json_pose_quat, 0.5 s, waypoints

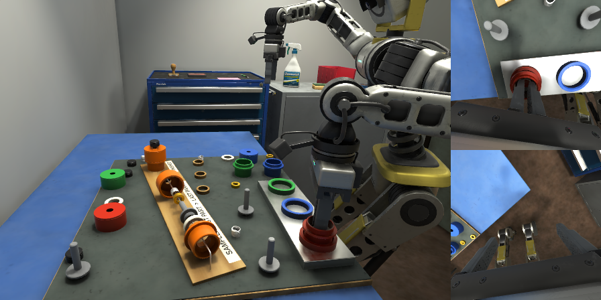R 390 -160 1044, 0 0 -100, 0 -100 0, 110. L 184 495 886, 1 1 -100, 13 -99 -1, 8. Base. Camera 218 941 1170, 27 -89 -35, -95 -30 3
{"right": {"position": [0.390, -0.160, 1.044], "rotation": [0.002, -1.000, 0.001, -0.001], "gripper": 0.110}, "left": {"position": [0.184, 0.495, 0.886], "rotation": [0.006, -0.998, -0.065, -0.005], "gripper": 0.008}, "base": [0.000, 0.000, 0.000]}

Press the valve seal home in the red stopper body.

{"right": {"position": [0.391, -0.157, 1.045], "rotation": [0.000, -1.000, 0.001, 0.000]}, "left": {"position": [0.184, 0.496, 0.907], "rotation": [0.000, -0.998, -0.066, 0.000], "gripper": 0.009}}
